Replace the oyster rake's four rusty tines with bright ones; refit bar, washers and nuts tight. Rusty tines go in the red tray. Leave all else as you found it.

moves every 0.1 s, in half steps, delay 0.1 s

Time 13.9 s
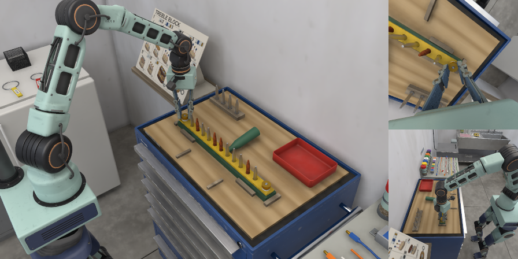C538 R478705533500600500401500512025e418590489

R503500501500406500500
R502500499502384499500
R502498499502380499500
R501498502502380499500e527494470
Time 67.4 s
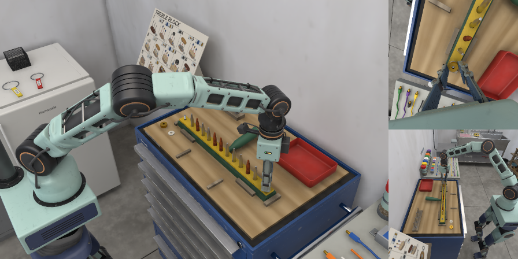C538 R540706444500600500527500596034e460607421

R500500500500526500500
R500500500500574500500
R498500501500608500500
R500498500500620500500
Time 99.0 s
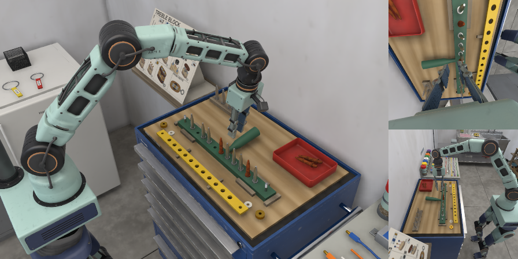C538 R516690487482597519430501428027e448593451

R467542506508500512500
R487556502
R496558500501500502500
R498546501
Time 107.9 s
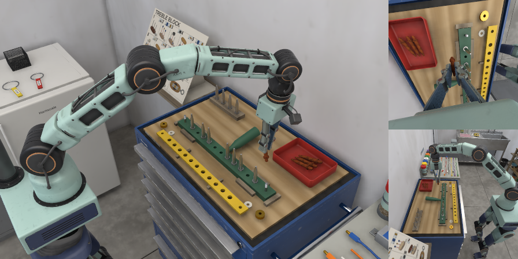C538 R545691468494600500426495432010e463610454

R553518511464508469500
R552522509466506468500
R549524509466506468500
R548524507466506468500
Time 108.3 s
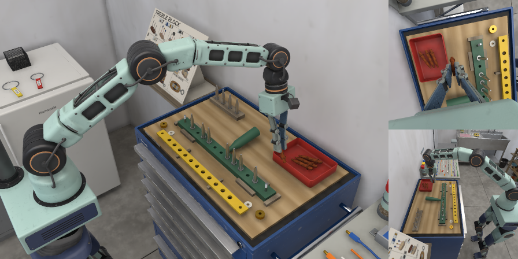C538 R555694471513597477422495437010e462612464

R548526507467506470500
R546524506468504472500
R536520504475502477500
R523514502484502481500
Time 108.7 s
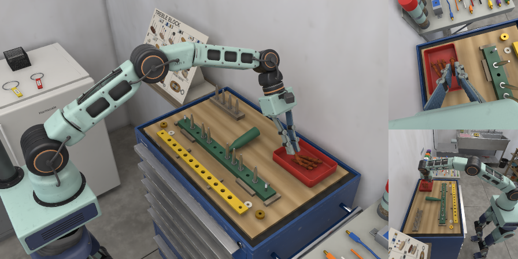C538 R566700473533581452419498441010e461624480

R513506498493502490500
hold
hold
hold
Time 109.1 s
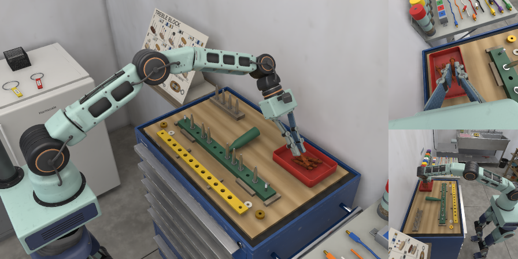C538 R568701473537577448418500442010e461626482

hold
hold
R499510498
R497522499
R498536501
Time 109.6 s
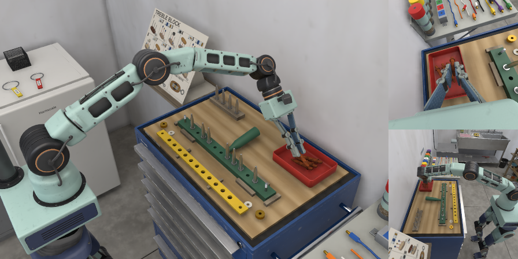C538 R568702472537577448418500442010e461626482

R501540502
R500532500
R500522500500498500513
hold
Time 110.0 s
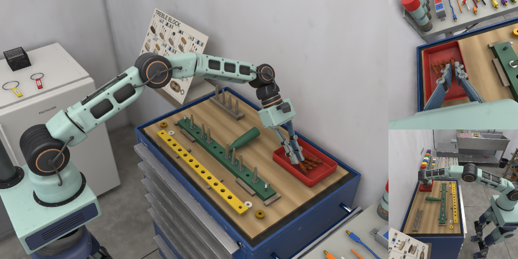C538 R568709473537577448419500442011e462629483

R500502500500500500500
R500500500
hold
hold
hold
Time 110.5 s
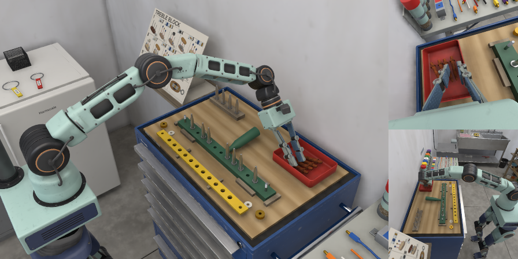C538 R568710473537577448419500442024e462630483

R500484500500492504500
R500466500500482513500
R496436502500466527500
R494418510499450538503
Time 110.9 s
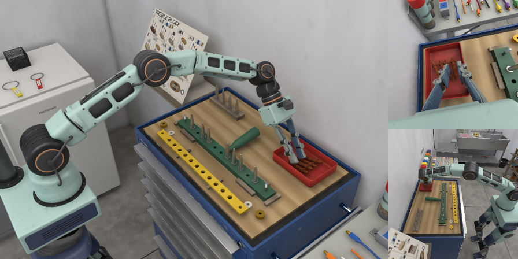C538 R568703473536580453428492431024e462624479

R481426530500440540500
R471448553502434539500
R457474578504430538500
R449490593505428536500e494478483
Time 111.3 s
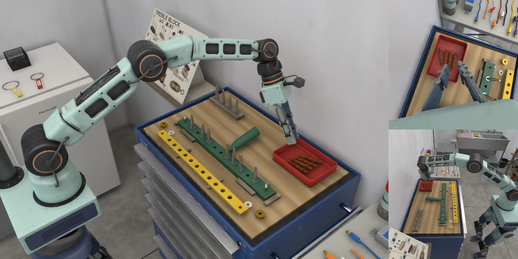C538 R561691484529591470473478406027e460615472

R444498598505426531500
R444498602507422528500
R443500603510422524500
R444500602511420521500
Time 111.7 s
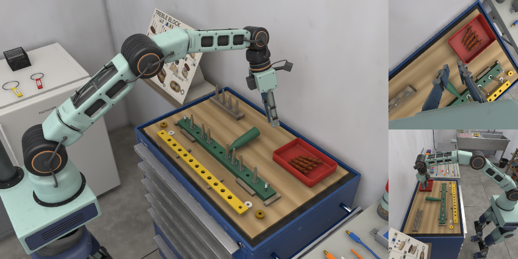C538 R549691506521597489533482407027e458611470

R444500601514420518500
R442500602515420512500
R444500601517420507500
R447500599520422503500
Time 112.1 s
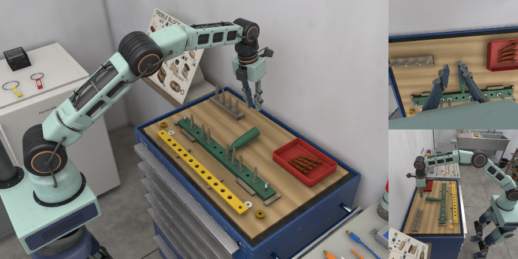C538 R538691525513599507576494436027e458610470

R453504589519432502500
R460510572515444499500
R474520549513462498500
R487534527508478498500
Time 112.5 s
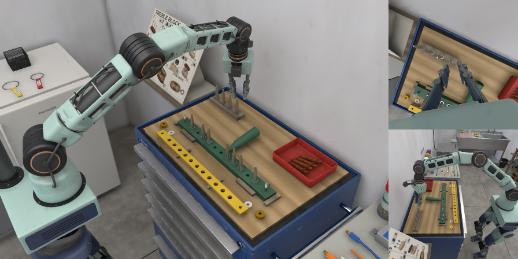C538 R528693543505597524598500480027e459611469

R494550510
R497558504
R500548500
R502530499500500500473
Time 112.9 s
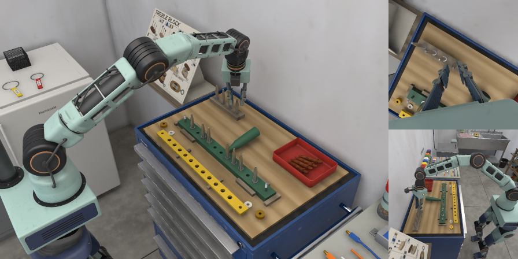C538 R527703545504597525599500483027e461614469

R500514500
hold
hold
hold
